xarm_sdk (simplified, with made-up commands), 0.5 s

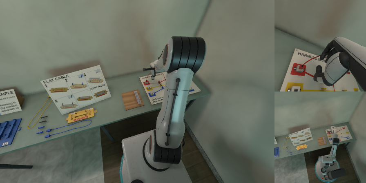R 678 -217 898, 9 -4 -100, 95 -29 10, 14, tips 24 42 154, 24 92 157, 9 61 105, -14 57 94, -31 55 85. Base. Camera 13 134 1580, 59 -18 -78, -29 -96 0
arm.set_servo_cartesian([678.4, -216.7, 898.4, 174.4, 0.5, 72.8])
arm.set_gripper_position(86)
arm.move_thumb(23.8, 41.6, 154.2)
arm.move_index(24.3, 91.9, 157.0)
arm.move_middle(9.2, 61.4, 104.7)
arm.move_ring(-13.9, 56.8, 93.6)
arm.move_little(-30.6, 55.3, 84.8)
base.move(0.0, 0.0, 0.0)

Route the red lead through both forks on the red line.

arm.set_servo_cartesian([678.4, -216.1, 898.6, 174.4, 0.5, 72.8])
arm.move_thumb(24.1, 41.5, 154.2)
arm.move_index(24.5, 92.3, 156.9)
arm.move_middle(9.1, 61.5, 104.9)
arm.move_ring(-13.9, 56.9, 93.6)
arm.move_little(-30.2, 56.0, 84.3)
base.move(2.1, -56.4, 0.0)
